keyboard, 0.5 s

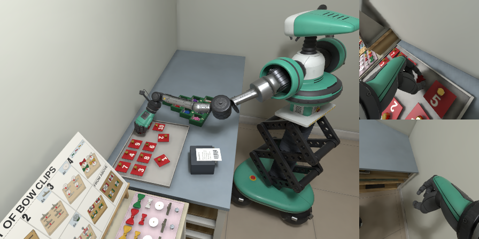R 765 623 1585, 0 100 0, -59 0 80, 10, tips 15 29 124, 15 65 126, 6 44 74, -10 40 66, -22 39 59. L -218 896 975, -15 98 11, 63 0 78, 10, tips 15 -29 124, 15 -63 126, 7 -44 71, -10 -40 63, -22 -39 57. Base. Camera 928, 0 64 77, 100 0 0

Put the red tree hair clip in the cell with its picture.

L> d7 r37 w4 e7 x10
